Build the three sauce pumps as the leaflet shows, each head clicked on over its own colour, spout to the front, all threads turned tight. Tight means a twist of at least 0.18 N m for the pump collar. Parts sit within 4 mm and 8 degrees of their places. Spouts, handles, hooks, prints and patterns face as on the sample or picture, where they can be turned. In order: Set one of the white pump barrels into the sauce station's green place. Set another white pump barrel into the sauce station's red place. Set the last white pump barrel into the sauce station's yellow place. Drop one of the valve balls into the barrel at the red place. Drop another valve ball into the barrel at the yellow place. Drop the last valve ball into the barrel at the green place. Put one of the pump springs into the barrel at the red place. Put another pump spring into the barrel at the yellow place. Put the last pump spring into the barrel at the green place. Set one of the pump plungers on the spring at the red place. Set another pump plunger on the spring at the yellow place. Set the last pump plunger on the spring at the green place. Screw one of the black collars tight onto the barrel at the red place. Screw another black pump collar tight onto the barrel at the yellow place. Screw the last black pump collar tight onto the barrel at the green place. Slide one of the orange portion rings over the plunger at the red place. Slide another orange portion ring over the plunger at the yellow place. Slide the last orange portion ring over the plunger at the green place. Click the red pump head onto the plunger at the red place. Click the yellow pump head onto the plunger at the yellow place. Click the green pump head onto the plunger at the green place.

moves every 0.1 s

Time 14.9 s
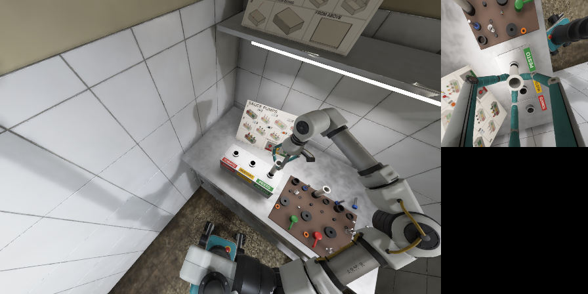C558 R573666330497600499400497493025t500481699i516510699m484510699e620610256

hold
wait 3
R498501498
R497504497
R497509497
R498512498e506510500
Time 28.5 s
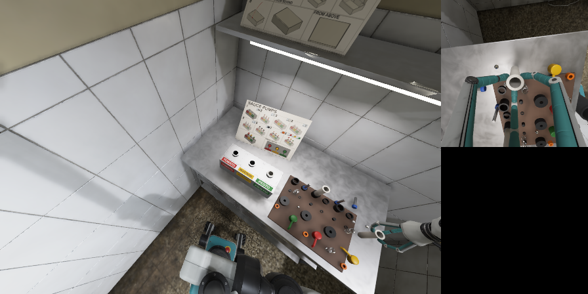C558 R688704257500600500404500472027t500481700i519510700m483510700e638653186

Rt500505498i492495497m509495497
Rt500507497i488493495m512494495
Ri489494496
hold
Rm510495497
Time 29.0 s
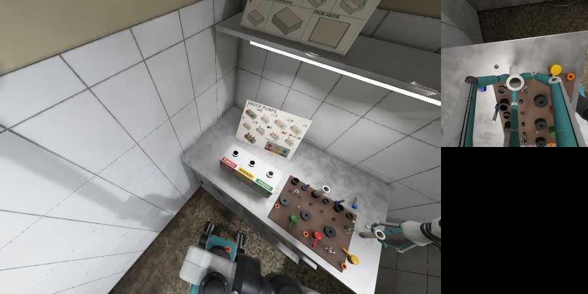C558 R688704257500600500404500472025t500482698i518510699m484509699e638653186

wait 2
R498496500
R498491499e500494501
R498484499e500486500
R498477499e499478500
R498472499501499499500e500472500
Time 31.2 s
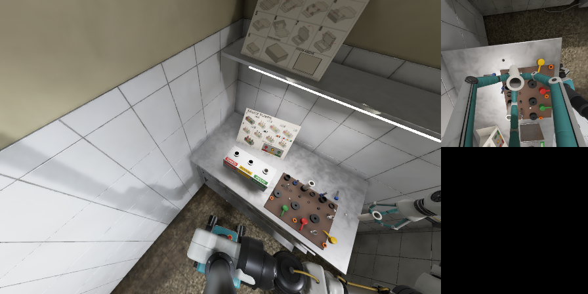C558 R694703278500600500404501472025t500482698i517510699m484509699e644653207

hold
hold
hold
hold
hold
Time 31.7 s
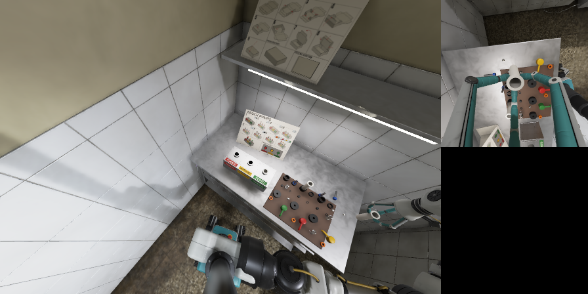C558 R695705279500600500404500472025t500482698i517510699m484509699e644654207

R491496504
R482496510t500505499i489495497m512495496
R468495519
R457495527
R449494533
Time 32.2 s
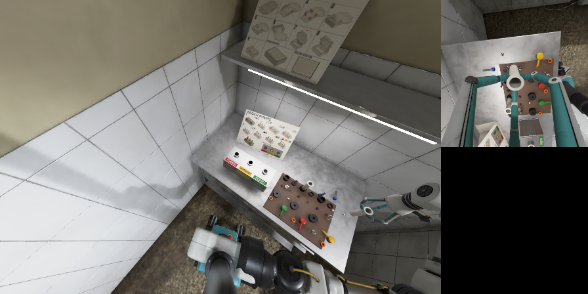C558 R686704285501600500404501472025t500482699i517510699m484509699e644654208

R444494535500500501500
R443494536
R442494536
R442494537500500501500
R442494537
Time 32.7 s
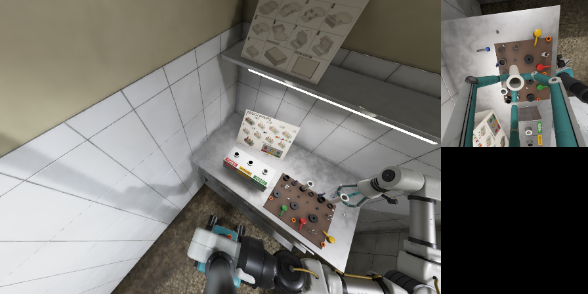C558 R661702301501600500404500472025t500482699i517510699m484509699e646656217

R442494537
R442494536500500501500e502504538
R442494536e500504539
R443495536500500501500e498503544
R443495537e497498542
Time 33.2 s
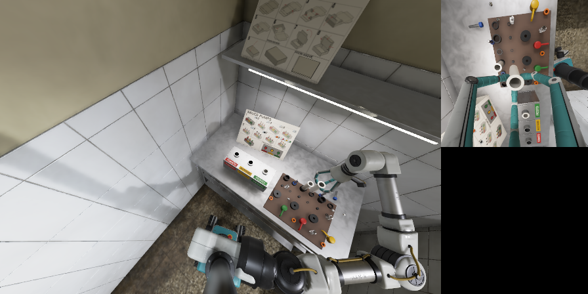C558 R636700317500600500404500472025t500482699i517510699m484509699e646659235

R442496537500500501500e495490543
R442496536e493486543
R442496536500500501500
R443496536
R443496537
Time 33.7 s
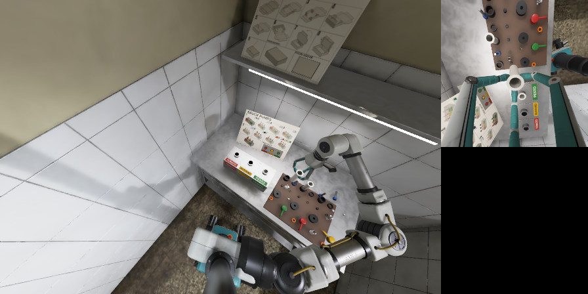C558 R611699333499600499404499472025t500482699i517510699m484509699e643655257

R443496536
R442497536
R442498536500500501500
R442498536
R442498536
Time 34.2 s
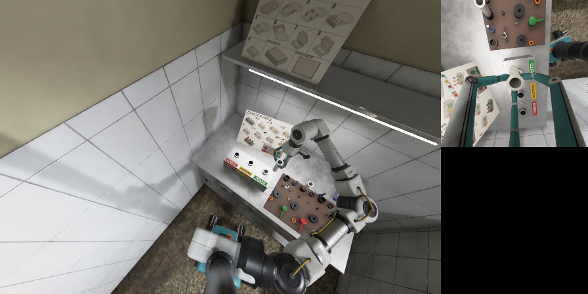C558 R586698350498600498404498472025t500482699i517510699m484509699e632655280

R442499536
R443499536
R443500536
R443501536501500501500
R442502536
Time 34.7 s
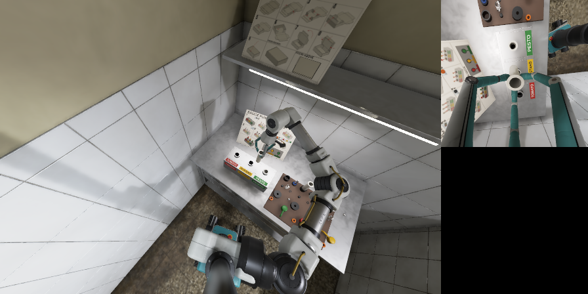C558 R561699366498600498404497472025t500482699i517510699m484509699e614653300

R443504536
R443506536
R446509534
R450512531
R463515523
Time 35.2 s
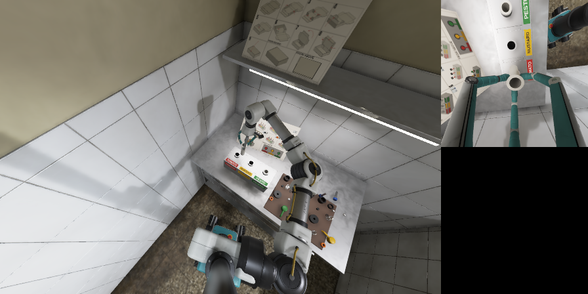C558 R537702381497600498404497472025t500482699i517510699m484509699e592652315

R476516514
R489511506
R496505501
Re502478497
Re502477497
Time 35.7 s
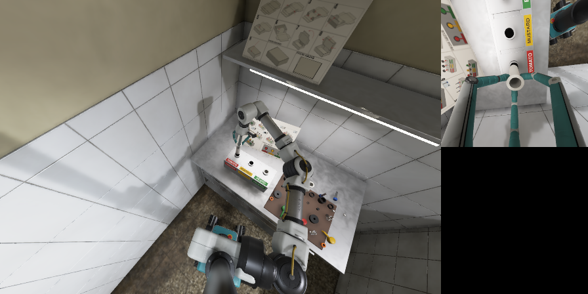C558 R532707385497600499404497472025t500482699i517510699m484509699e587654317

Re502477498
hold
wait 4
R500501498499500501500
R501504497499500502500
R501508497499500502500
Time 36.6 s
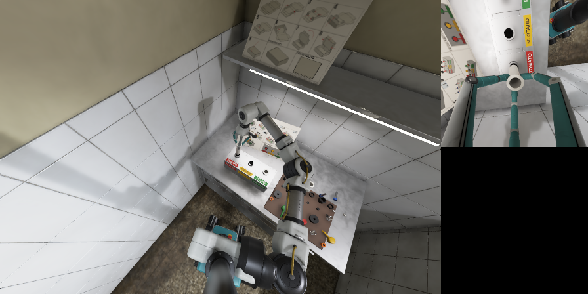C558 R532708385495600498404495472025t500482699i517510699m484509699e587654317

R500512498
R498517498
R498523499
R498532499
R499540499
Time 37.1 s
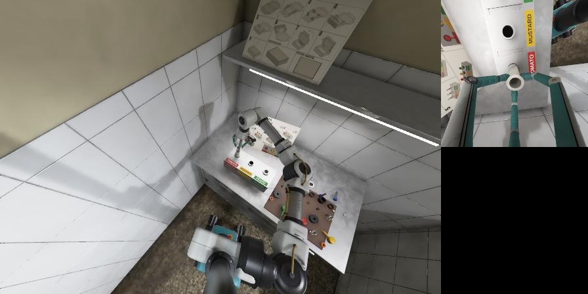C558 R532719385495600498404495472025t500482699i517510699m484509699e589660316

R499544499
R499544499
R498535499
R498524499
R499513499t500505499i489494496
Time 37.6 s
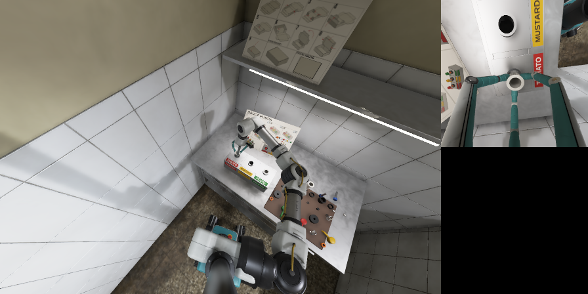C558 R532735384495600498404494472025t500482699i517510699m484509699e589668315

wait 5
R499500500
hold
hold
R498501499t500504499i491497497m509496497
Rt500501500i497499499m503499499
R498502499t500499500i501500500m499500500
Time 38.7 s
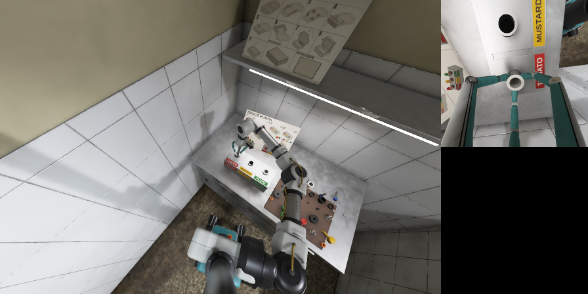C558 R532736385495600498404495472026t500482699i518510699m484510699e589669315

Rt500498500i501500500m499500500
Rt500497500i501500500m498501500
R499500499t500497501i502501500m498501500
R499494499t500492501i505503500m494503500
R500486499t500484501i509506500m490505500
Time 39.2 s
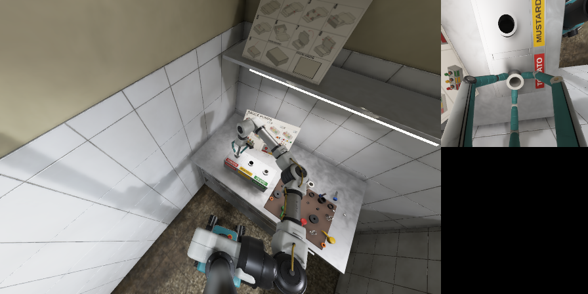C558 R532735384495600498404495472037t500476699i523513699m479512700e589669315

R505476497i508505500m491505500
R513470492t500494500
R528470485
R542475479
R553480474500500499500
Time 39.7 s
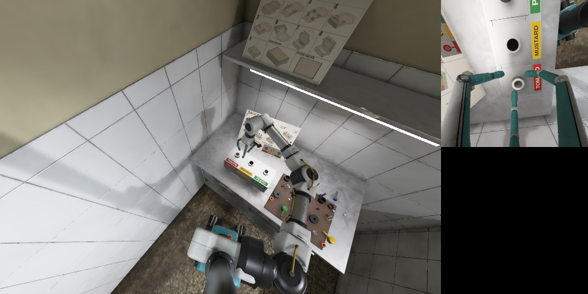C558 R544724379495600498404495472054t500467699i529517699m471517700e598664311

R557485472
R557489471500500499500
R557492472
R557494472500500499500
R557496472
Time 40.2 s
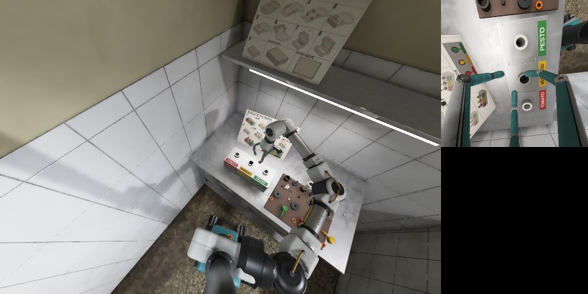C558 R570720368496600499404496472054t500467699i529517699m471517700e618663296

R557497471
R558498471499500499500
R558499471500500498500
R558500472
R557502472
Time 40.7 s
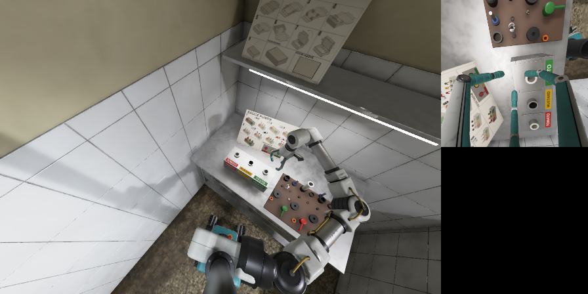C558 R596720356497600500404497472054t500467699i529517699m471517700e633663278

R557502472
R557503471
R558504471500500498500
R558506472
R557507472
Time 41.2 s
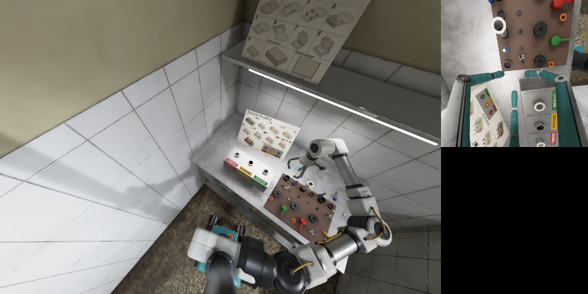C558 R622723344499600500404499472054t500467699i529517699m471517700e642663260

R557508472
R556510472500500499500
R553513473
R548515476
R536516482500500498500
